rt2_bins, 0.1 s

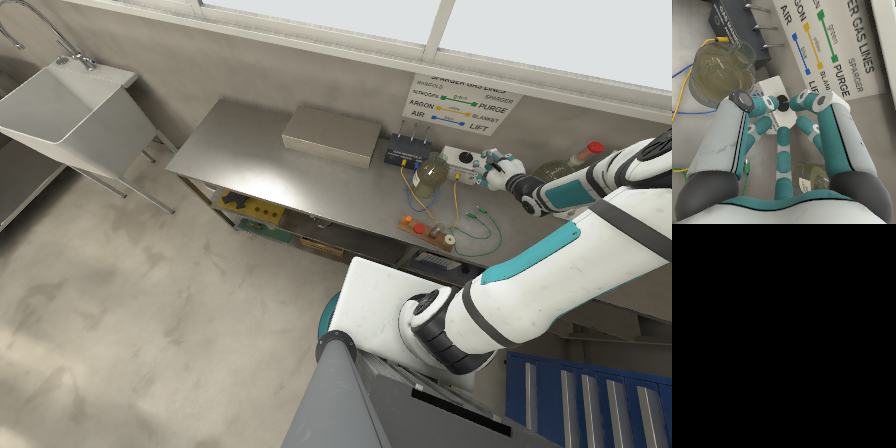R 641 -109 288, 79 35 -50, 40 -92 -2, 32, tips 0 -24 147, 23 -8 146, 14 19 147, -14 19 146, -23 -7 146. Base. Camera -2 206 909, 38 13 -92, 33 -94 0

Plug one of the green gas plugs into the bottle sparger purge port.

0 125 110 123 131 135 140 203 128 128 128 128 128 128 128 128 128 128 128 128 128 128 128 128 128 128
